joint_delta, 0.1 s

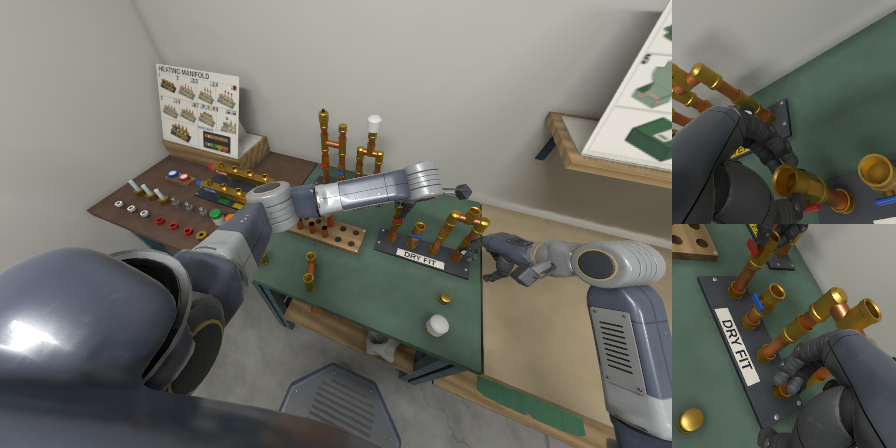R joints 59 46 -62 106 56 -84 -11, 482 -201 954, 0 1 -100, 79 61 0, 39, tips 15 20 124, 24 74 126, 7 74 125, -10 40 66, -21 39 59. L joints 8 70 -74 76 30 -91 73, 592 18 957, 1 2 -100, -97 -24 -1, 21, tips 16 -29 124, 24 -66 125, 6 -66 126, -10 -43 56, -22 -42 51. Torso joints 590. Base. Head 22 51. Camera 105 28 1445, 59 24 -78, 37 -93 0

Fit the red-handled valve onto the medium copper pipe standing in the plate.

R500500500500500500500499t500500500i500500500r500500500l500500500 L499495497498494503502485t500485495i499509497m500509497r500500500l501501501 B500500500
